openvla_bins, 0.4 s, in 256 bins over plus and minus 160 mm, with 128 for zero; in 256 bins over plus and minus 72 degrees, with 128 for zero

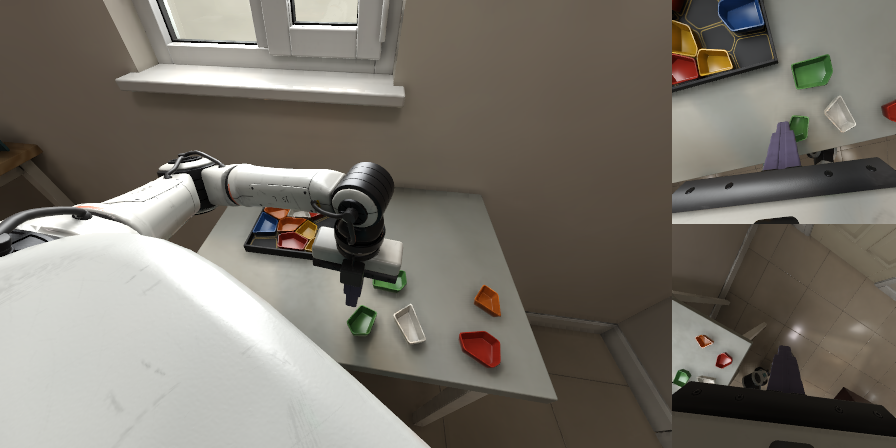R 485 188 171, 1 69 72, 24 70 -67, 0. L 31 143 491, -1 69 73, 97 19 -17, 0. Base. Head 40 46. Camera 516, 0 -69 -72

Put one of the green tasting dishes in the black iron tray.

128 128 128 128 128 128 0 142 143 119 128 138 139 0 128 128 128 128 128
